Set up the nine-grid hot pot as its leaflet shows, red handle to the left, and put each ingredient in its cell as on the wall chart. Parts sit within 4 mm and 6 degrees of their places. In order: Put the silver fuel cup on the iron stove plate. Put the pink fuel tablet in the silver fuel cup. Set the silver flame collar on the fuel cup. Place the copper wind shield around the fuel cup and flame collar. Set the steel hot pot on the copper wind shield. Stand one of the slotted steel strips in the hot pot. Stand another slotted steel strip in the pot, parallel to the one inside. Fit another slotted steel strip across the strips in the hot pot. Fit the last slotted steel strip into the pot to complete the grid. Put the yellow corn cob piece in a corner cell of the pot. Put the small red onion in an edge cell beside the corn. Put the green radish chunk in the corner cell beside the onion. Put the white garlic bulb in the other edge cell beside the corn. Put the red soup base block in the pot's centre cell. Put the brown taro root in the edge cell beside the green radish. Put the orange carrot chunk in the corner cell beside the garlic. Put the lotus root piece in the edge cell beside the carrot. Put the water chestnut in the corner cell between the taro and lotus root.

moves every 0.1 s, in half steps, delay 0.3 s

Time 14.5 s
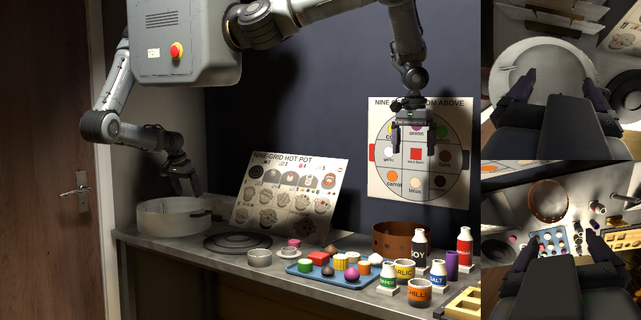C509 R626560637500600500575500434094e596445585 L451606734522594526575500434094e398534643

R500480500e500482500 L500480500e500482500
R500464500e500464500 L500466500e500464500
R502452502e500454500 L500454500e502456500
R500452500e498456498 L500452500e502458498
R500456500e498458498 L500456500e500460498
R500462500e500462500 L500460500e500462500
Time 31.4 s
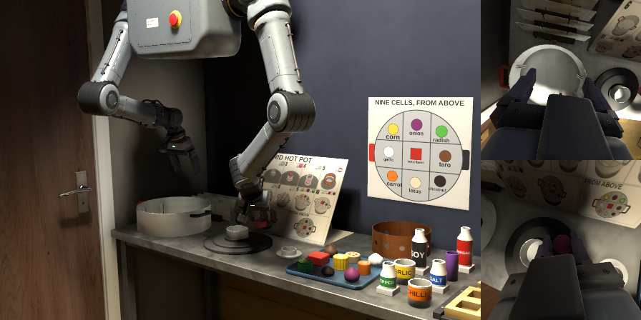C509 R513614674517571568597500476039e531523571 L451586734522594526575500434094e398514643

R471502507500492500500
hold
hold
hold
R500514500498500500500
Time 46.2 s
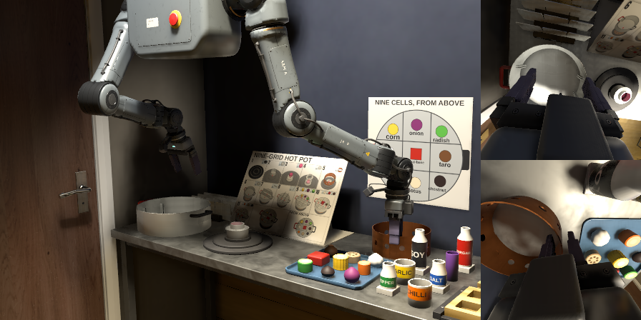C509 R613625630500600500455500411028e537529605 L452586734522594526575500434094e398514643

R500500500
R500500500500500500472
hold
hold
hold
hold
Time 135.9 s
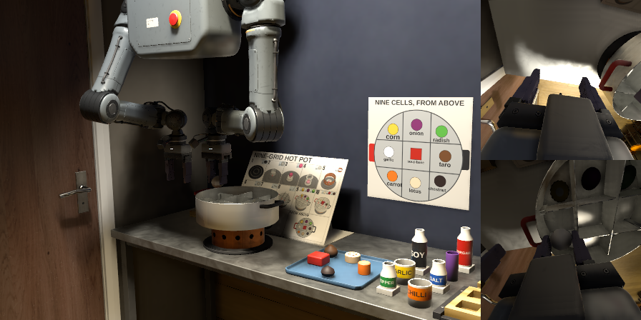C509 R480589688501600500575499434043e516532606 L444591718500600500574500433080e395520656

R500564498
R500548500
R500530502500500500510
R500514500500500500505
R500504500
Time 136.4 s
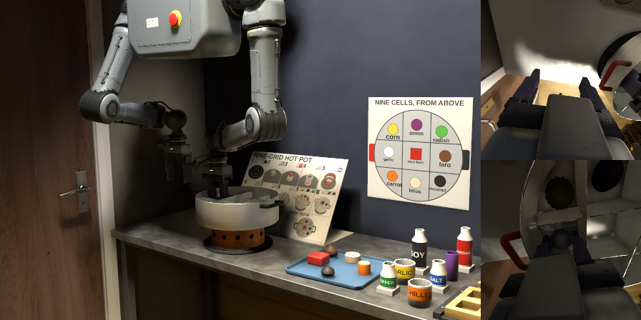C509 R480608688500600500575500434043e518532609 L444591718500600500574500433080e395520656

hold
hold
hold
hold
hold
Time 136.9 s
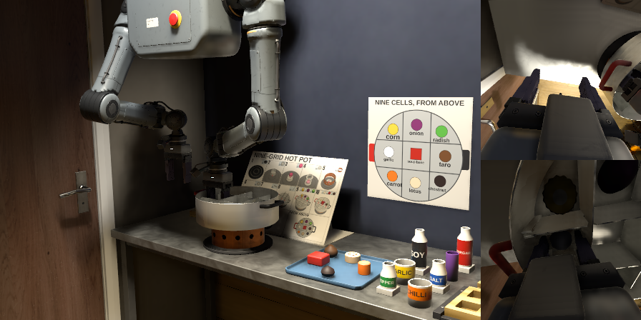C509 R480612689500600500575500434052e518532610 L444591718500600500574500433080e395520656

hold
hold
R498500502
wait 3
R500474500
R500446500
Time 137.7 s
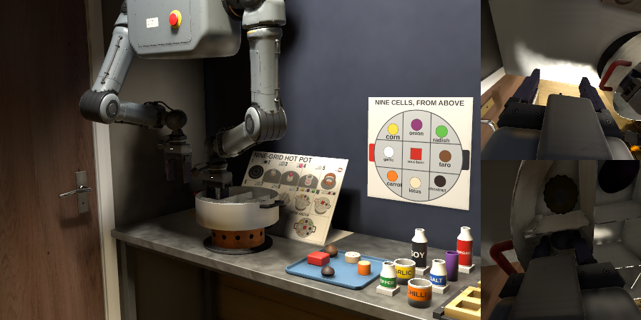C509 R480612689500600500575500434048e518532611 L444591718500600500574500433080e395520656

R500420500
R502404498
R511410489
R527428477500500500514
R549460457e502496444
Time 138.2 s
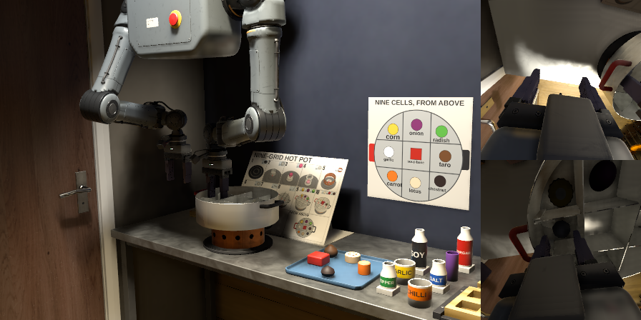C509 R480598689500600500575501434048e517532608 L444591718500600500574500433080e395520656

R567488441498498498500
R576506432
R580512430
R582514428500498500500
R582514428
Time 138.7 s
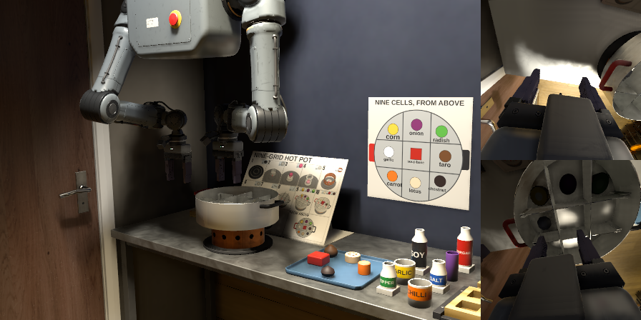C509 R490585680500600500575500434061e518531594 L444591718500600500574500433080e395520656

R580514428
R580512430
R582512430500498500500
R582512428
R580512428
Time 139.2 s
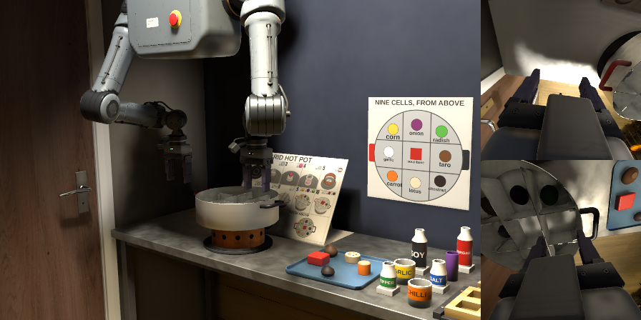C509 R512589661500600500576501435062e516524571 L444591718500600500574500433080e395520656

R580516430498498498500
R571528439
R562542448e482506518
R553562457e524510503
R549582461
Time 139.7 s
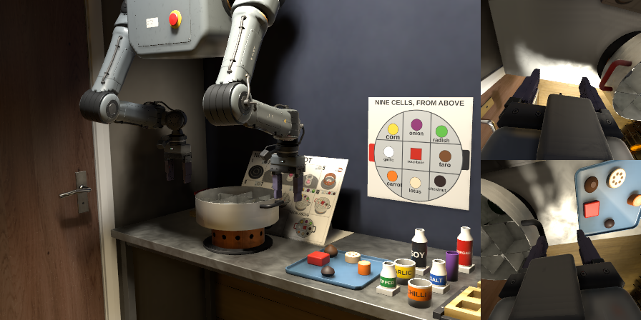C509 R535592641499600500577501436062e494517564 L444591718500600500574500433080e395520656

R544590463
R540588464500498500500
R535572470
R527552477
R513528489
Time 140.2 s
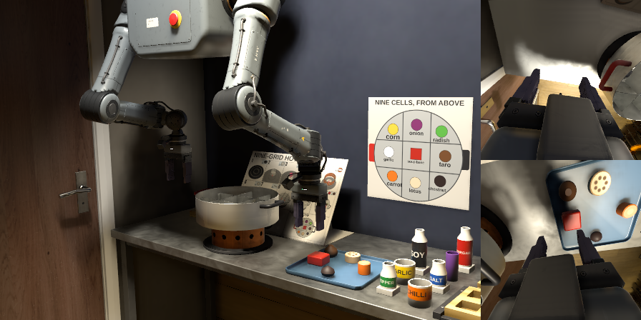C509 R549611628500600500577500436062e499519566 L444591718500600500574500433080e395520656

hold
R498500500
hold
hold
hold
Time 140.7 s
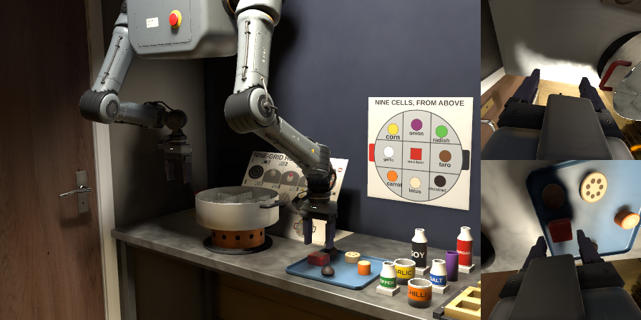C509 R555623623500600500578500437062e507521567 L444591718500600500574500433080e395520656

R500520500500498500500
R498538498
R500540500
R500530500
R500516500
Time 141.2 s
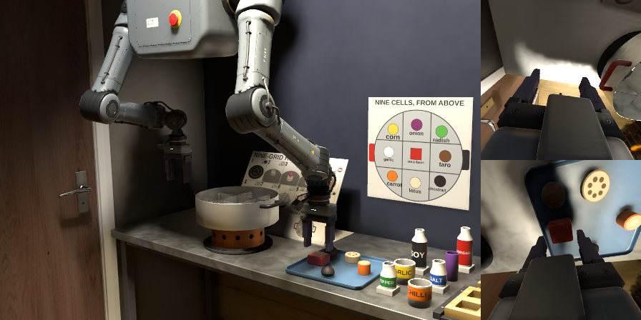C509 R555626623500600500578500438062e507521567 L444591718500600500574500433080e395520656

hold
hold
R500500500500500500481
hold
hold
hold
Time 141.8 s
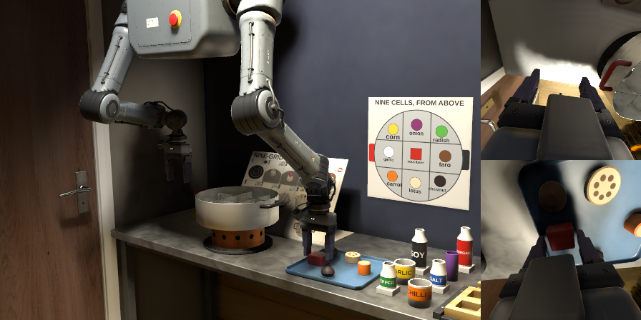C509 R555632623500600500578500438062e510522568 L444591718500600500574500433080e395520656

hold
hold
hold
R500500500500500500494
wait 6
R500476502
R495450506
R480430516
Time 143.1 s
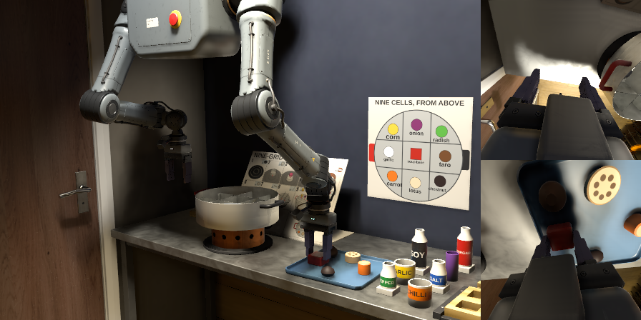C509 R555631623500600500578500438046e510522568 L444591718500600500574500433080e395520656

R467416529
R460410536
R458410538500502500500
R458410538
R456412537
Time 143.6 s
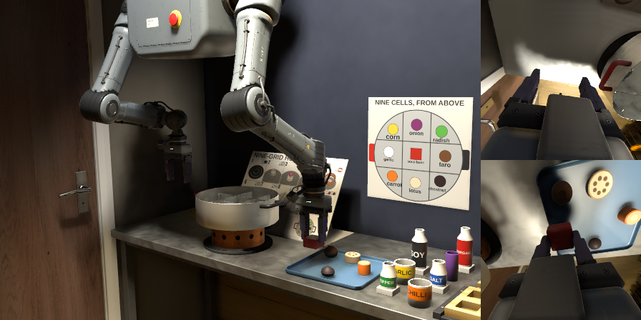C509 R551617627500600500578500438046e503519565 L444591718500600500574500433080e395520656

R455418539500502500500
R453430543
R442454554
R431478563500502500500
R424490568
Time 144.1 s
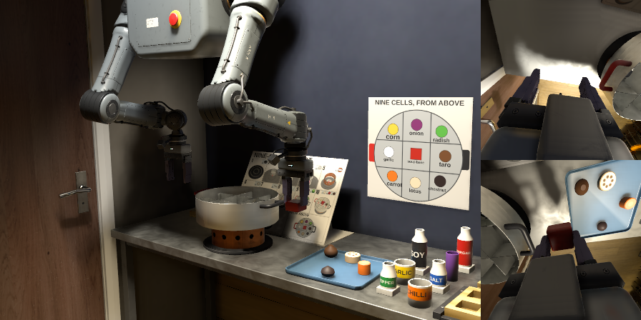C509 R540595636500600500578500437046e491516566 L444591718500600500574500433080e395520656

R420494570500502502500
R418494572
R418494572502502502500
R420494572502504500500
R422496570
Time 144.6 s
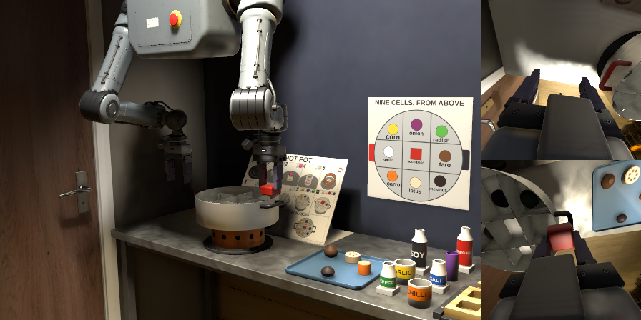C509 R520585654501600500576499435046e510520566 L444591718500600500574500433080e395520656

R435504557500502502500
R453512541
R476510521
R493502507
hold
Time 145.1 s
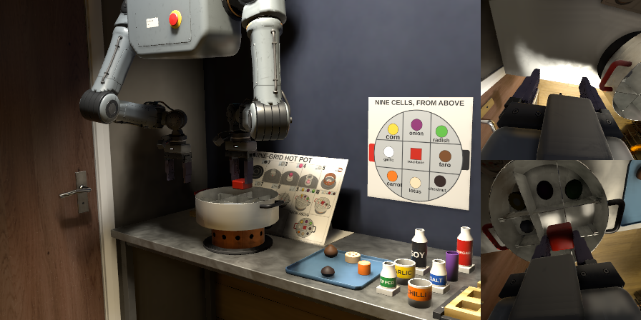C509 R501584671501600500575500434046e518528584 L444591719500600500574500433080e395520656

hold
R500520500
R500542500
R500560500
R500572502
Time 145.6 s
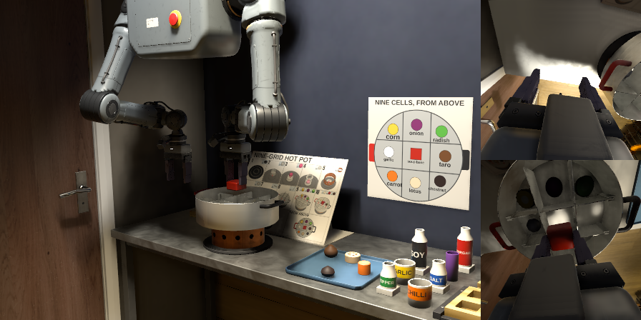C509 R496586675500600500575500433046e518529588 L444591718500600500574500433080e395520656

R500572500
R500564500
R500548500
R500530500500500500510e517502514
R500514498500500500505e513500509
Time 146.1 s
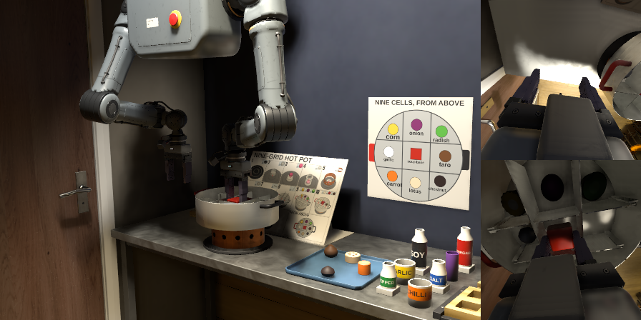C509 R496602675500600500575500433046e524530591 L444591718500600500574500433080e395520656

R502504500e504500500
hold
hold
hold
hold
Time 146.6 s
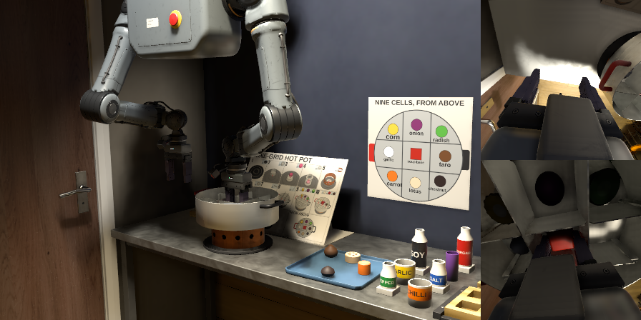C509 R496610675500600500574500433052e526530594 L444591718500600500574500433080e395520656

hold
R500474500
R500446500
R500420500
R504406500
R520414498
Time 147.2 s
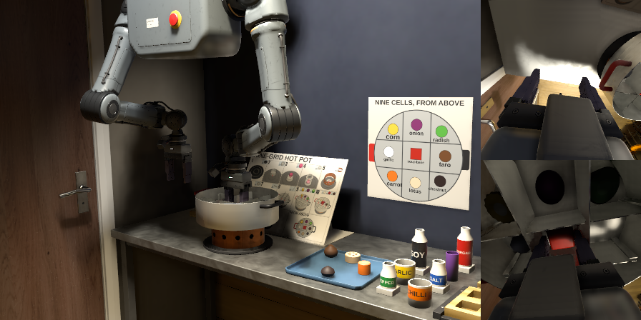C509 R496608675500600500574500433051e526530593 L444591718500600500574500433080e395520656

R541436494500500500503
R568470485
R587498479500498498500
R598514472500496498500
R600520469
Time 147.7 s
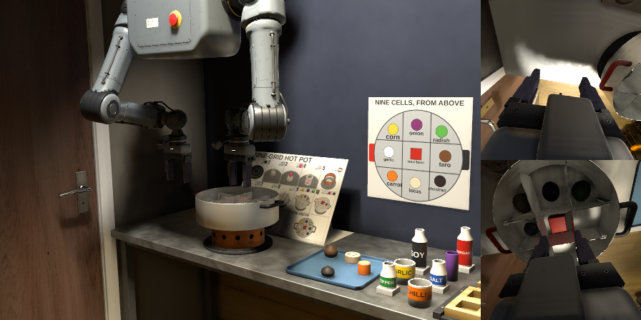C509 R501586674500600500575501433051e516529586 L444591718500600500574500433080e395520656

R599522462500498500500
R597522456
R592524452498498500500
R584532451
R575550454500498498500
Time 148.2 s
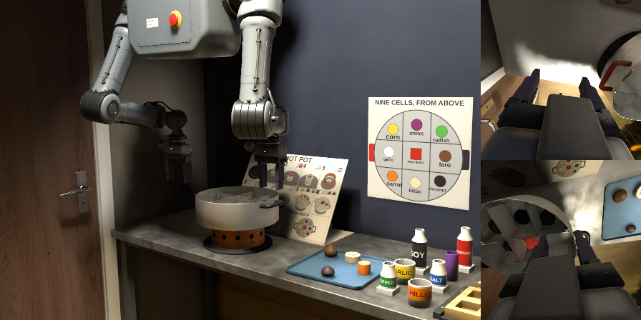C509 R527589666500600501576501435054e507526579 L444591718500600500574500433080e395520656

R570566451
R566572451500498498500e540502488
R562572450e546502487
R558572446500498500500e546500487
R554570446e543498489
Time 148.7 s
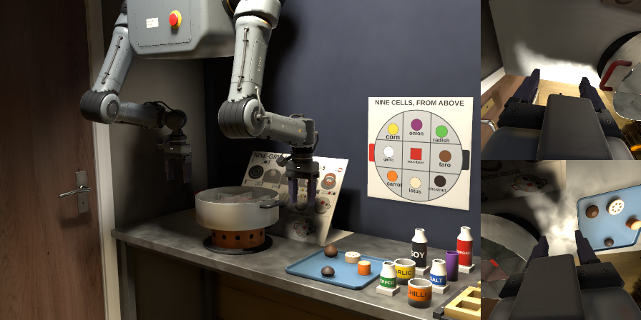C509 R549601653500600500577500436054e503526580 L444591718500600500574500433080e395520656

R545558455e537498490
R532542465e527498493
R516522482500498498500e515498496
R505506494e504500496
R498500500500500500500
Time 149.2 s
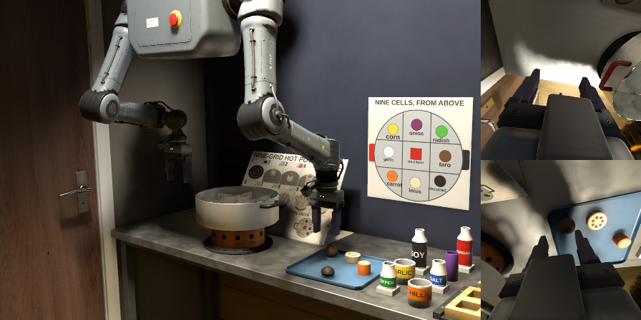C509 R564620639500600500578500438054e515526577 L444591718500600500574500433080e395520656

hold
R500500500
R500502502
R500512504
R499524506
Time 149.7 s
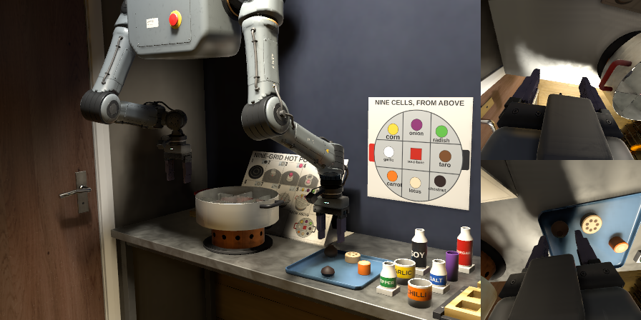C509 R566623636500600500579500438054e516526577 L444591718500600500574500433080e395520656

R500534504
R502536502
R500532500
R500522500
R500510500
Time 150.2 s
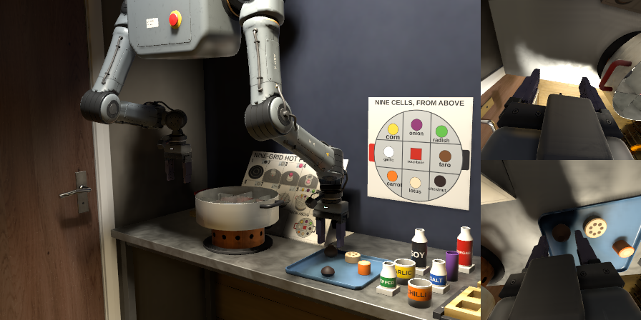C509 R566628637500600500578500438054e519527578 L444591718500600500574500433080e395520656

hold
hold
R500500500500500500480
hold
hold
hold
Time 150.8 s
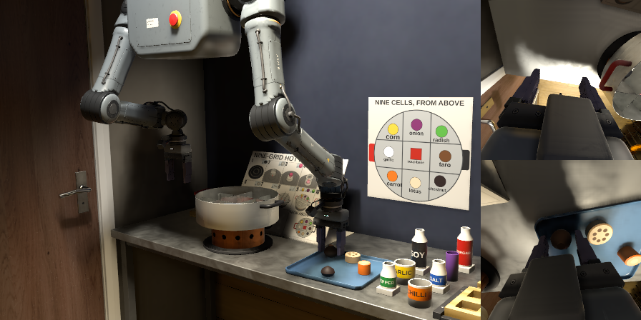C509 R566633637500600500578500438054e521527580 L444591718500600500574500433080e395520656

hold
hold
hold
hold
hold
R500500500500500500495
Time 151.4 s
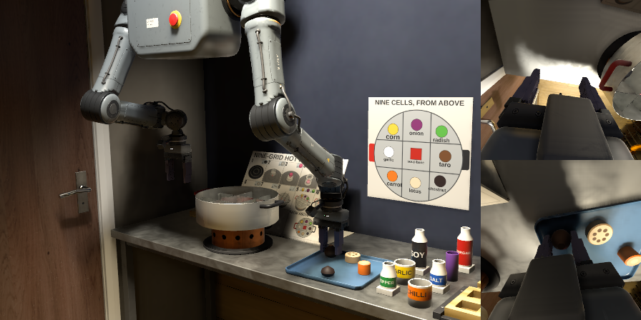C509 R566633637500600500578500438038e521527580 L444591718500600500574500433080e395520656

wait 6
R498476502
R492448503
R473428511
R454416519500502500500
R445410524
R443410524500502500500
R443410526
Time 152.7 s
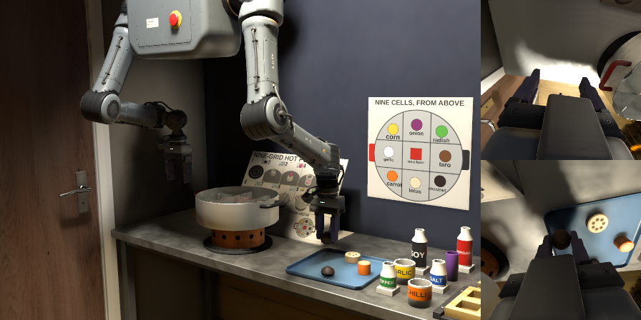C509 R562621639500600500578500438038e516526577 L444591718500600500574500433080e395520656

R439410526500502502500
R432418529498502502500
R424430534498504500500
R415450539
R405468542500502502500
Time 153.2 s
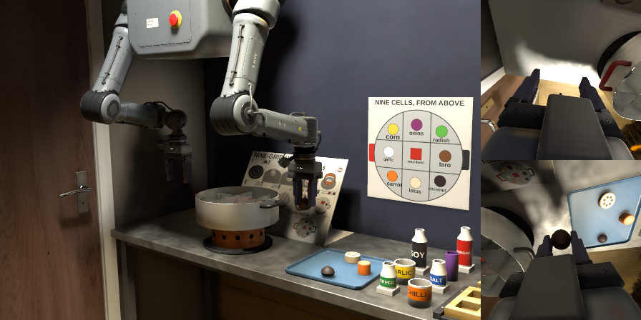C509 R546596646500600501577500436038e497523576 L444591718500600500574500433080e395520656

R403478544502502502500
R407486542502504502500
R426504532
R447520524
R470516513500500500500
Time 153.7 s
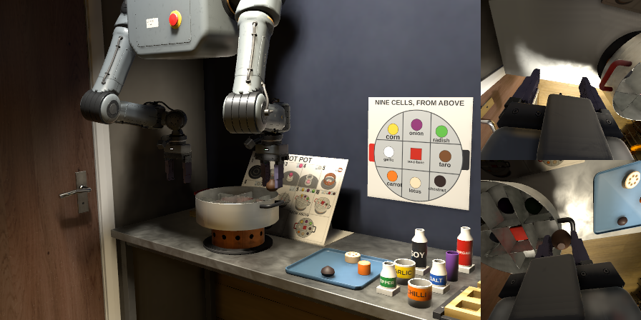C509 R522585657501600500575500434038e504522569 L444591718500600500574500433080e395520656

R489506505
hold
hold
R500520500
R500542500
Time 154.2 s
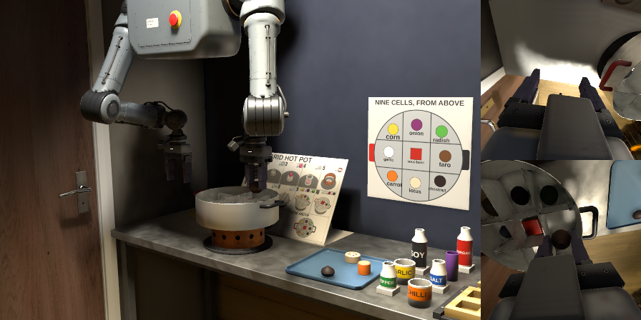C509 R512587661501600500575500434038e515524572 L444591718500600500574500433080e395520656

R502560502
R500572502
R500572500
R500564498
R500548498e526502517
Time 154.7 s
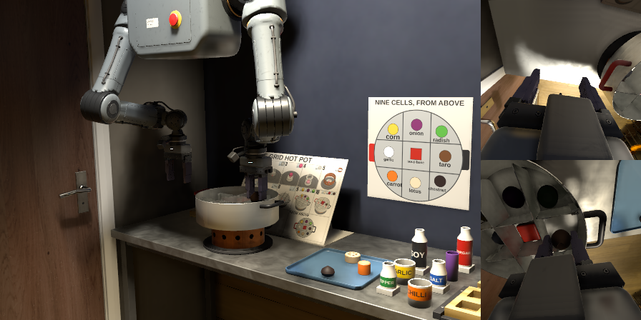C509 R512598661500600500575500434038e521525574 L444591718500600500574500433080e395520656

R500532500500500500510e519500512
R500514500500500500508e508500505
R498504500
hold
hold
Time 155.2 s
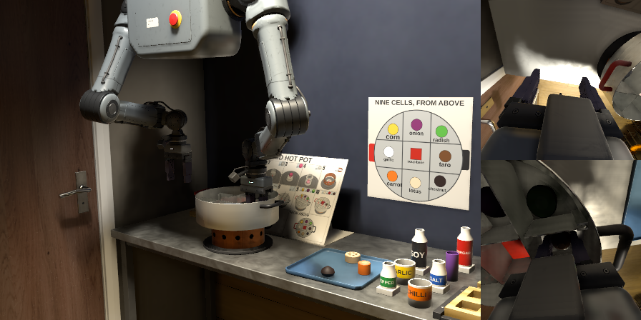C509 R512612661501600500575499434038e530526579 L444591718500600500574500433080e395520656

hold
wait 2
R500476500
R500448500
R500422500
R500406500
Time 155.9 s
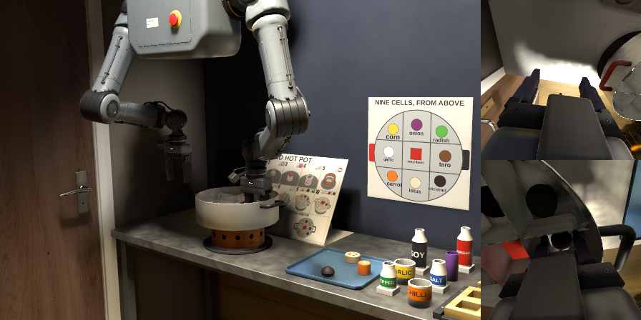C509 R512611661500600500575500434046e530526579 L444591718500600500574500433080e395520656

R511410491500500500500
R524428479
R543462460
R558492448500498500500
R569514439
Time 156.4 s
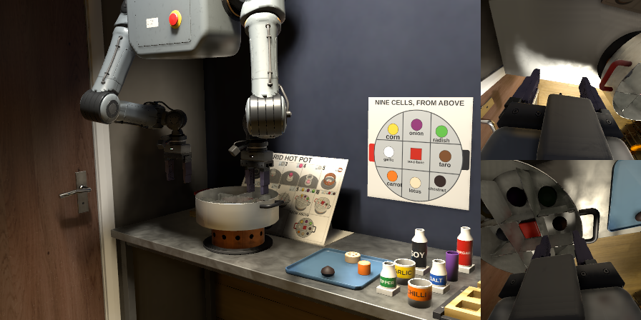C509 R514589660500600501575501433046e517524572 L444591718500600500574500433080e395520656

R573528436498498500500
R576534434
R576536434500498498500e463494508
R574542434500498498500e483500510
R573546436e499506510
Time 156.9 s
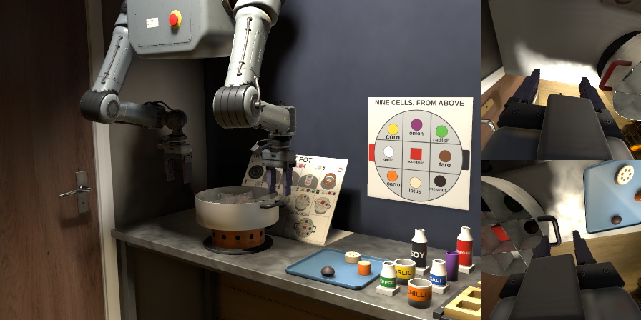C509 R531590644499600500576500435046e499518564 L444591718500600500574500433080e395520656

R571546439500498500500e515508508
R573546440e530508501
R571548437e541508494
R571548435498498500500e545508489
R571546437
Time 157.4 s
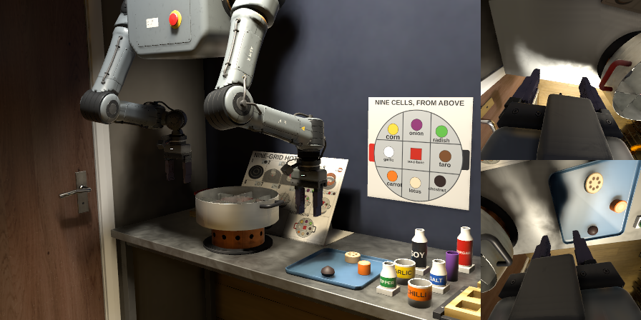C509 R551602627500600501577501436046e494519568 L444591718500600500574500433080e395520656

R571548439500498498500
R571548437
R567544437500498500500
R556536452
R542528464
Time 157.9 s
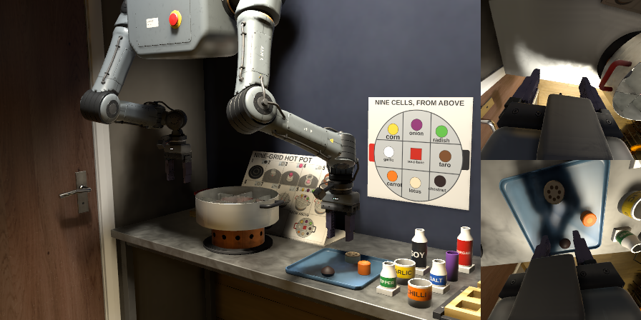C509 R570616609500600500578500437046e508520566 L444591718500600500574500433080e395520656

R520514480
R507504495
hold
hold
R498518498
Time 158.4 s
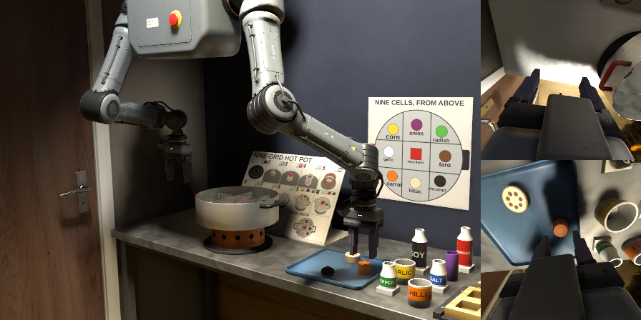C509 R582623599500600500578501438046e520520565 L444591718500600500574500433080e395520656

R498536496
R498536498
R500528500
R500516500
hold
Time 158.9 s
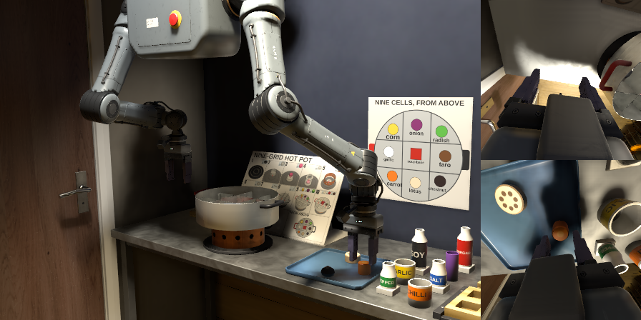C509 R582627599500600500578500438046e521521566 L444591718500600500574500433080e395520656

R500500500
R500500500500500500483
hold
hold
hold
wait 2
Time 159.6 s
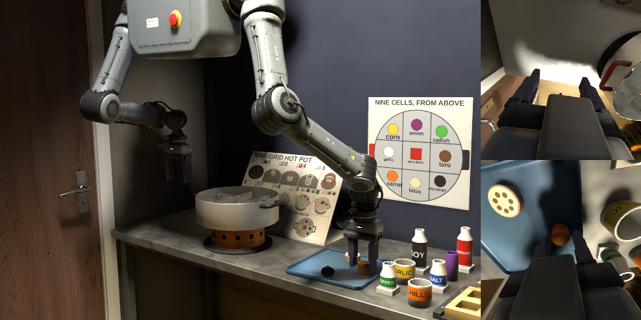C509 R582631599500600500578500438046e522521567 L444591718500600500574500433080e395520656

R500500500500500500495
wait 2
R498476502
R493452505
R474444517500506500500
R452444531500512500500
R433446543500514500500
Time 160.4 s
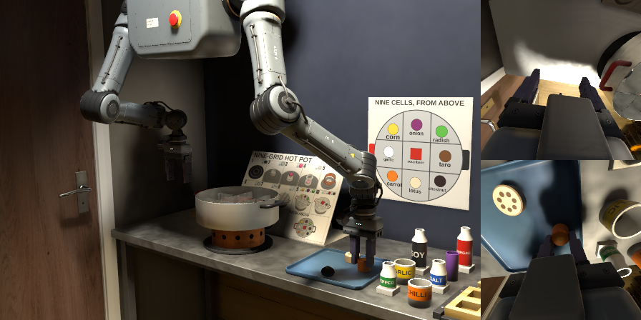C509 R581627599500600500578500438033e522521566 L444591718500600500574500433080e395520656

R424448550500516500500
R422450554500516500500
R422450554500516500500
R422448554500518500500
R420448554500518502500
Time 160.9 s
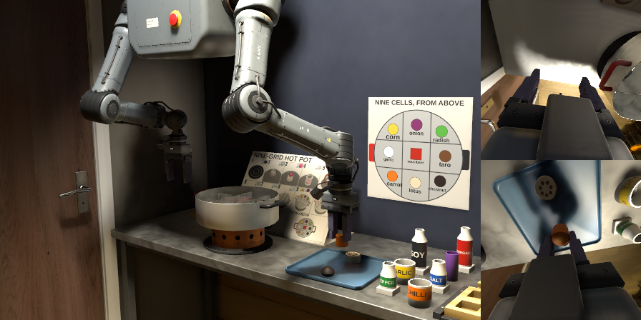C509 R568614608500600500571500430033e505520565 L444591718500600500574500433080e395520656

R420450552500516502500
R424450552500516500500
R424450552500516500500
R424450554502516500500
R421456556502518500500
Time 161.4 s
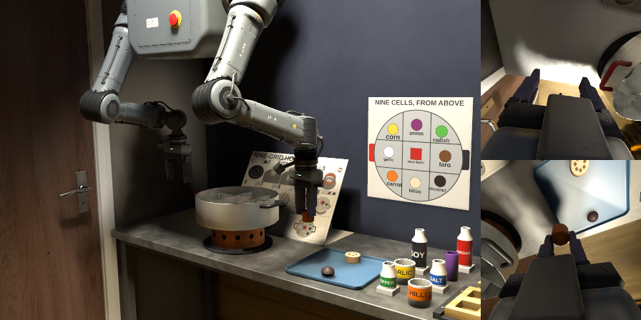C509 R544598624500600500558500419033e487515566 L444591718500600500574500433080e395520656

R418464555502518500500
R413478557500518500500
R411490559500518502500
R411496561502518502500
R409496560502518502500
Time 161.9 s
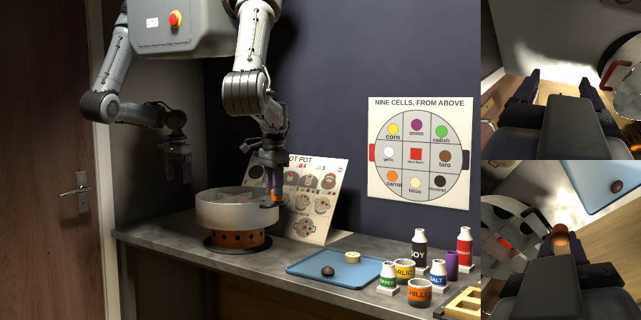C509 R524587637501600500545500411033e504510552 L444591718500600500574500433080e395520656

R413496561500518500500
R411494563500518502500
R408494564500518502500
R409494562500518500500
R413496563502520500500
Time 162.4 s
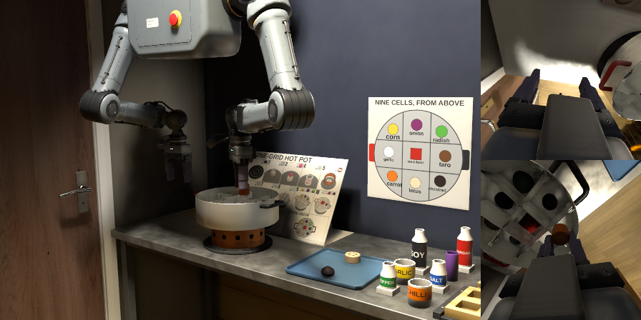C509 R498585654501600500527500404033e531521568 L444591718500600500574500433080e395520656

R415498559502518502500
R429504547500514502500
R450510533500510500500
R476508517
hold
